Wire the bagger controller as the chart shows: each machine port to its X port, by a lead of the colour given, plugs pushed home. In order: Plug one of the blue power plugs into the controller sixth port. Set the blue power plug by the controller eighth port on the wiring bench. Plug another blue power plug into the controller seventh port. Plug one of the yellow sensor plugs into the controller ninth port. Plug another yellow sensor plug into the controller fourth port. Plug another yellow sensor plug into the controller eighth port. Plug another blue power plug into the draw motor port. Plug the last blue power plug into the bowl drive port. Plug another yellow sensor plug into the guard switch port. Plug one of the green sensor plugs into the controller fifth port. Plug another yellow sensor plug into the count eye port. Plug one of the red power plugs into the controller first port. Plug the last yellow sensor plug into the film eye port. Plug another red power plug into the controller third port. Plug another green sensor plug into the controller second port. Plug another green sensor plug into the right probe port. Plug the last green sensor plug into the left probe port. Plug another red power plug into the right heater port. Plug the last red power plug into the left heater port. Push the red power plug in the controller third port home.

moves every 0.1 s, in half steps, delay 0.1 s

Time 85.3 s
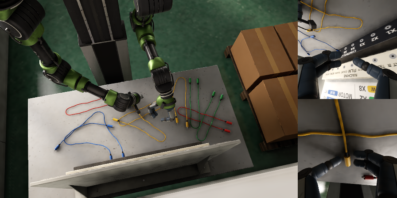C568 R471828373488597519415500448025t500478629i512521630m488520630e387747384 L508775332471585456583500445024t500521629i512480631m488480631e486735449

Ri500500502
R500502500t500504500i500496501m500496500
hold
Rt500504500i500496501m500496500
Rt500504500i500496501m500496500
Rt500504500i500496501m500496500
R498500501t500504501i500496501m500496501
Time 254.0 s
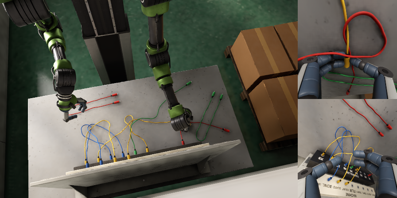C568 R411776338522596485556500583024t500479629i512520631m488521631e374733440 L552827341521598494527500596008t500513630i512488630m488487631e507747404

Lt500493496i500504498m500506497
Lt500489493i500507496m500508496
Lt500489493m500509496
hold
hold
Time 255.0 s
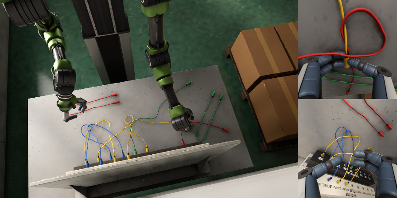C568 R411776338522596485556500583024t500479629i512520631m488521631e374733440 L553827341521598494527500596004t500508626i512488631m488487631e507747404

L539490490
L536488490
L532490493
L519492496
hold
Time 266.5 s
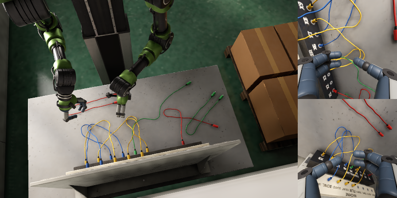C568 R411776339522596485556500583024t500479629i512520631m488521631e374733440 L461798348491588452507548587025t500521629i512480631m488480630e512746431

L475516544524462510500
L475518544529462507500
L473518545531464503500
L472520548533466499500
L470520552535466495500
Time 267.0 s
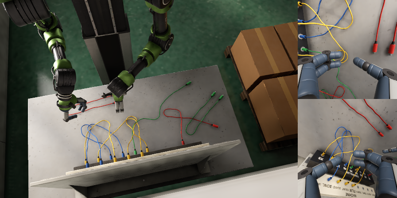C568 R411776339522596485556500583024t500479629i512520631m488521631e374733440 L456802358498595468479531593025t500521629i512480631m488480630e512746429

L467522554536468492500
L463528559535472488500
L464534561533480485500
L470542552529490482500
L478544539523498484500
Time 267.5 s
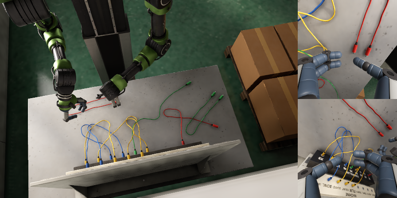C568 R411776339522596485556500583024t500479629i512520631m488521631e374733440 L449808370510599492462511592025t500521629i512480631m488480630e509747423

L487532523515502490500
hold
hold
hold
hold
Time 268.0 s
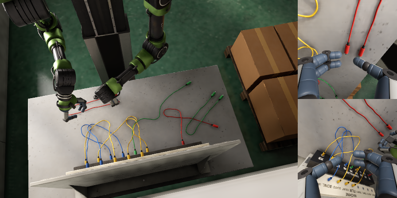C568 R411776338522596485556500583024t500479629i512520631m488521631e374733440 L447813374516599500463506593025t500521629i512480631m488480630e505747419

L501522497506508498500
L500544493511514495500
L500558493513516491500
L499558496512514492500
L502550499
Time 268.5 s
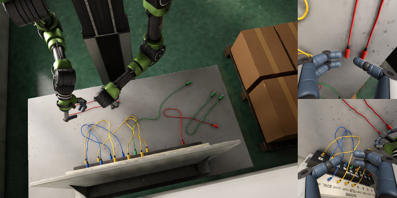C568 R411776339522596485556500583024t500479629i512520631m488521631e374733440 L447820373519598505469501595025t500521629i512480631m488480630e501747415

L502540499
L501532502
L501524502
L501514502
hold
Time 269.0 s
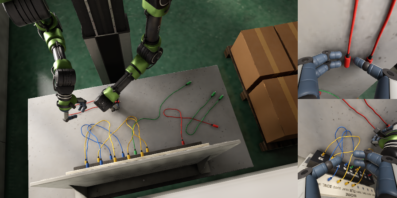C568 R411776339522596485556500583024t500479629i512520631m488521631e374733440 L447827373521598506472500596025t500521629i512480630m488480630e498747411

hold
Li500500501
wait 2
Lt500495500i500504501m500505500
hold
Lt500495500i500504501
Lt500495500i500504501m500505500
Lt500495500i500504501m500505500
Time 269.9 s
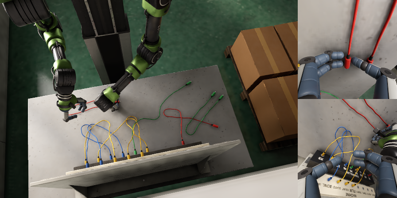C568 R411776338522596485556500583024t500479629i512520631m488521631e374733440 L447828373520598506472500596015t500516629i512484630m488484630e498747411

Lt500496500i500504501m500505500
Lt500501500i500504501m500499500
Lt500499500i500499501m500501500
Lt500496498i500501499m500503498
Lt500491495i500503498m500507497
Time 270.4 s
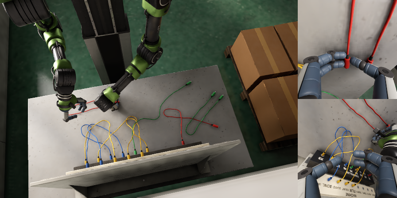C568 R411776338522596485556500583024t500479629i512520631m488521631e374733440 L447828373520598506472500596009t500514629i512489630m488487631e498747411

Lt500490494i500506497m500508496
hold
hold
hold
hold
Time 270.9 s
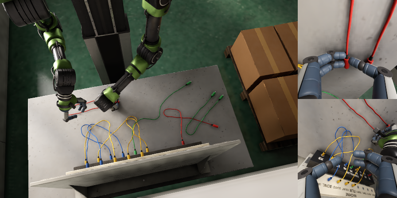C568 R411776338522596485556500583024t500479629i512520631m488521631e374733440 L447828373520598506472500596006t500511628i512488629m488487630e498747411

hold
L501502502
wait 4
L501500502
L501486502t500488492i500510495m500512494
L503468501499500503500t500484488i500513493m500515491
L510446500493498507500i500514492
L519432504485496513500
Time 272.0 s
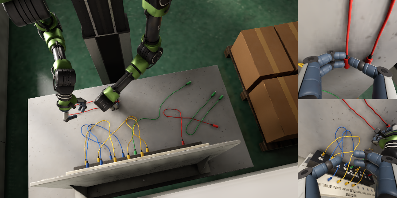C568 R411776338522596485556500583024t500479629i512520631m488521631e374733440 L447826373520598506472500596004t500509626i512489630m488488631e498747412

L534426508476500519500
L546424510470508520500
L553430510468518520500
L554438509466526518500
L553450507467532515500
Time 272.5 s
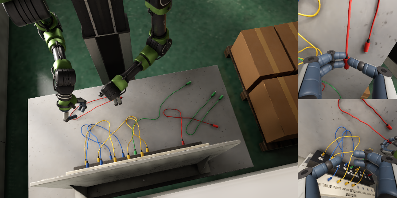C568 R411776339522596485556500583024t500479629i512520631m488521631e374733440 L453812374508599490474512596004t500509626i512489630m488488631e511747426

L555458506466534511500
L556464503468536507500
L554470502468538503500
L552474498470540499500
L551478497472540495500
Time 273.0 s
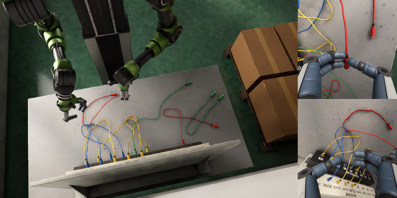C568 R411776339522596485556500583024t500479629i512520631m488521631e374733440 L464803374494594467496532595004t500509626i512489630m488488631e524741441

L552482494476540490500
L549484493481542486500
L549486493483542482500
L548488492485542481500
L549490490484542480500
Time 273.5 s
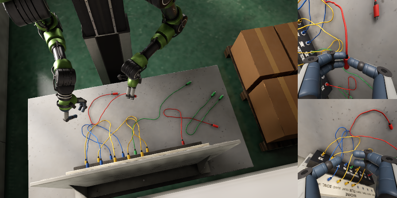C568 R411776339522596485556500583024t500479629i512520631m488521631e374733440 L474799373488589455525546585004t500509626i512489630m488488631e529737451

L548492489485542479500
L548492489489540476500
L547492487495540475500
L546494486498538472500
L546496483503538469500
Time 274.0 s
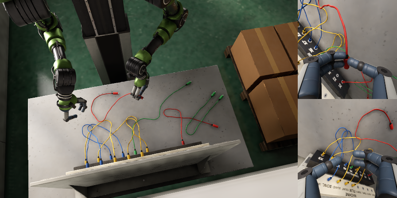C568 R411776339522596485556500583024t500479629i512520631m488521631e374733440 L484797370487586451556547568004t500509626i512489630m488488631e530734457

L547498480507534468500
L546500476512532468500
L546502468516530467500
L546506464519530468500
L544512455521530471500
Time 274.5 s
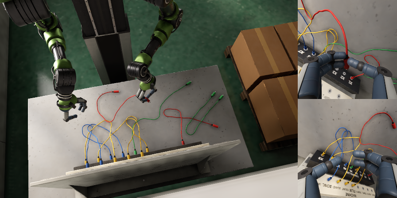C568 R411776339522596485556500583024t500479629i512520631m488521631e374733440 L494796366494591459580529553004t500509626i512489630m488488631e523736456

L543518449521530474500
L538524442527526476500
L532530437531524479500
L526534431526528485500
L519540429516536489500
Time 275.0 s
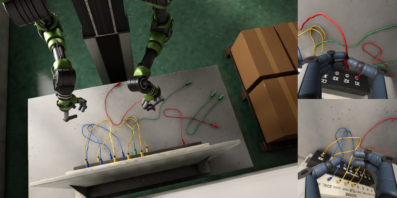C568 R411776339522596485556500583024t500479629i512520631m488521631e374733440 L503801356505597476592505538004t500509626i512489630m488488631e512743444

L516544424508542494500
L511548417502542496500
L513552402499532498500
L514554389497520499500
L516550385498510501500
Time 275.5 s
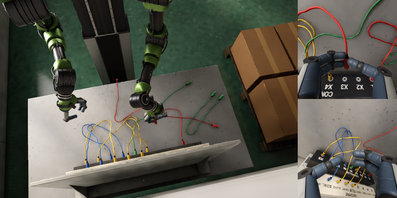C568 R411776339522596485556500583024t500479629i512520631m488521631e374733440 L506810339504598482599498512004t500509626i512489630m488488631e506746430

L516542389
L515532405
L513522423
L511514442
L509508457
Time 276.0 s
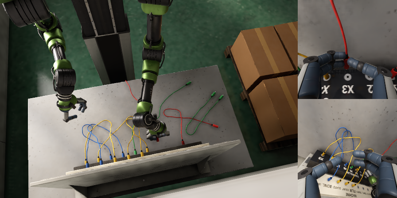C568 R411776338522596485556500583024t500479629i512520631m488521631e374733440 L509819317503598482600499508004t500509626i512489630m488488631e502747410

L506504474
hold
hold
hold
hold
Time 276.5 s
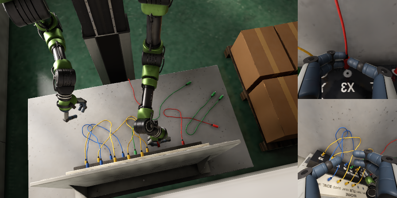C568 R411776338522596485556500583024t500479629i512520631m488521631e374733440 L510820311503598482600499508004t500509626i512489630m488488631e501747404

hold
hold
hold
L500498500
L502498496502498499500
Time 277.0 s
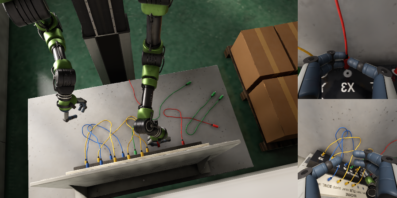C568 R411776338522596485556500583024t500479629i512520631m488521631e374733440 L510820311503598482600499508004t500509626i512489630m488488631e501747404

L503496493503496501500
L503494491504494499500
L503494491506494501500
L504496488
L504498488
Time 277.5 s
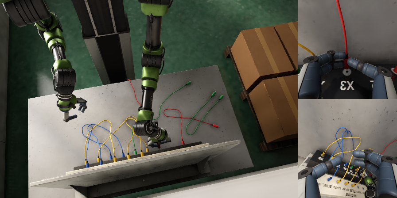C568 R411776338522596485556500583024t500479629i512520631m488521631e374733440 L511820310503599484599498510004t500509626i512489630m488488631e501746401

L502498489
L502498489
L503498491
L502498489
L503496486
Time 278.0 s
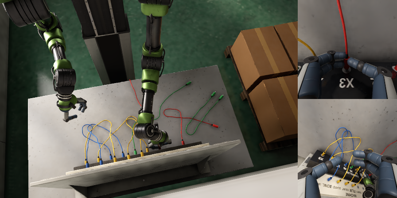C568 R411776338522596485556500583024t500479629i512520631m488521631e374733440 L511820308503599485599498511003t500509626i512489630m488487631e500746398

L503496486
L503496486
hold
hold
hold
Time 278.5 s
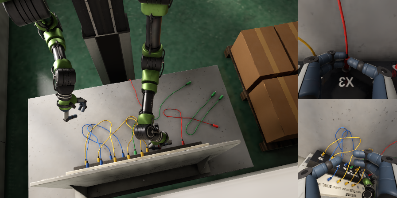C568 R411776339522596485556500583024t500479629i512520631m488521631e374733440 L512820307503599485599498511003t500509626i512489629m488487631e500745396

hold
hold
hold
hold
hold
